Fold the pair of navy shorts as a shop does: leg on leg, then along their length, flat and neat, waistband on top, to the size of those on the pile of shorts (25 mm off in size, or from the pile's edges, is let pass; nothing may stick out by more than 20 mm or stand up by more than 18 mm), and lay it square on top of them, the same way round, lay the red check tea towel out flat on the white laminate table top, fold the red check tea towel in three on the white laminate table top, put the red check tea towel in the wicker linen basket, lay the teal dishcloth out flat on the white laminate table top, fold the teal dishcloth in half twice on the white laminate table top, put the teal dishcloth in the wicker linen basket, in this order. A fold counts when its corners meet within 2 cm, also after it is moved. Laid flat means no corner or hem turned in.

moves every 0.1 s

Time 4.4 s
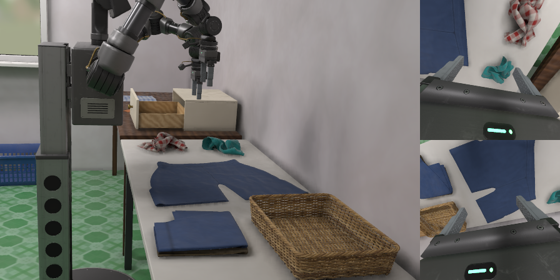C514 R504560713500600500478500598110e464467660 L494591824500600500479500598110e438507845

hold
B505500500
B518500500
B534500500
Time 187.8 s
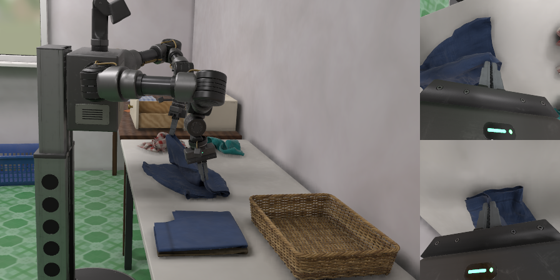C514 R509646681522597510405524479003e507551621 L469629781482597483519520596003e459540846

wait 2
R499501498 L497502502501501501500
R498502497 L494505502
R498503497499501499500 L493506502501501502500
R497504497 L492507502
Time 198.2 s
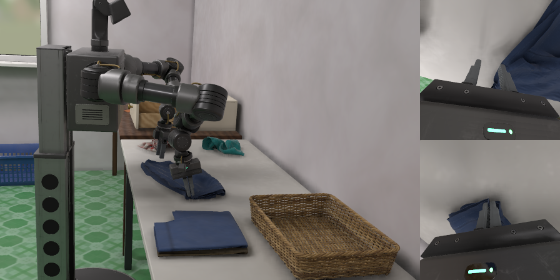C514 R496661676524597505405524479003e508563627 L456658790489599498540503408039e461564845

L503510495499515496500e505507495
L503506494499510497500
L502503492499505499500
L501502492
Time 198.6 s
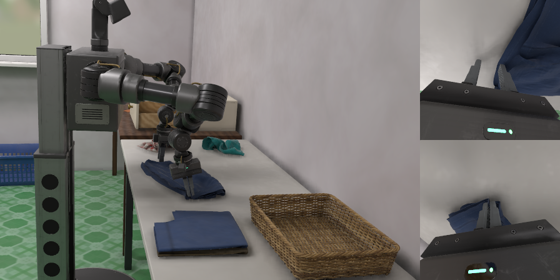C514 R496661676524597505405524479003e508563627 L457662788493600499523500403039e464567843

L502501492
L502501493
L501501494
L501501495
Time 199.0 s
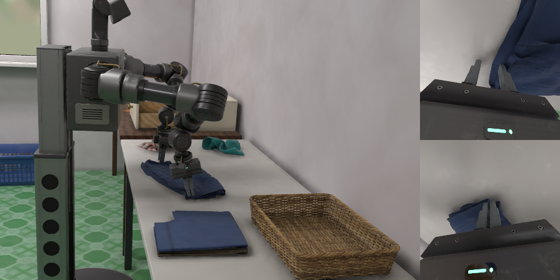C514 R496661676524597505405524479003e508563627 L458663784493600498522500402039e466568840

L501501497
L500502498499500500500
L500503498
L500504499499500499500
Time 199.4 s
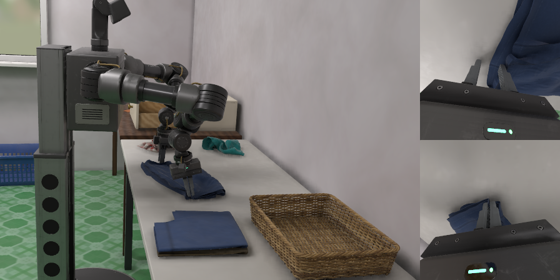C514 R496661676524597505405524479003e508563627 L458664783493600498522499402039e467569840

L500503499
L500502500499500500500
hold
hold
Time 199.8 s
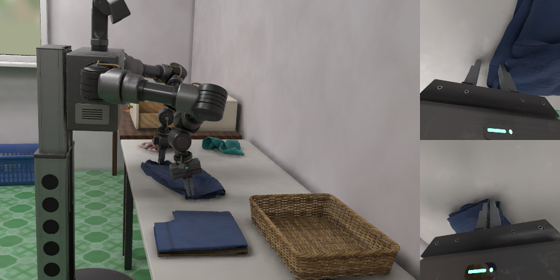C514 R496661676524597505405524479003e508563627 L458664783493600496522498402039e465569841

hold
L500502500499500499500
L500502500497500499493
L500502499497500499500
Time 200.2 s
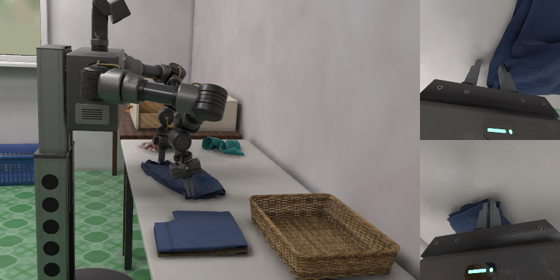C514 R496661676524597505405524479003e508563627 L458664783494600494522495403039e463570843

L500501498498500500492
L500501497499500500495
L501501497499500500492
L501501497499500500495
